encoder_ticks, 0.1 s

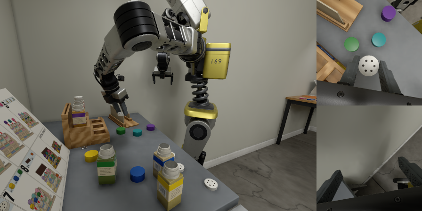R joints 142 -7 -132 135 -60 67 0, 254 -164 252, 12 -64 -76, -98 -19 0, 110. L joints 88 76 -110 116 105 -62 -74, 331 262 140, -11 -40 -91, -97 26 0, 37. Torso joints 487. Base. Camera -21 835 344, 28 -93 -25, -95 -30 4
3667,1964,548,3580,1367,2809,2050,110,3046,2918,796,3364,3237,1348,1201,37,487,0,0,2048

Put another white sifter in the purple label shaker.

3666,1963,547,3579,1366,2808,2051,110,3101,2889,794,3256,3308,1284,1126,27,488,0,0,2048
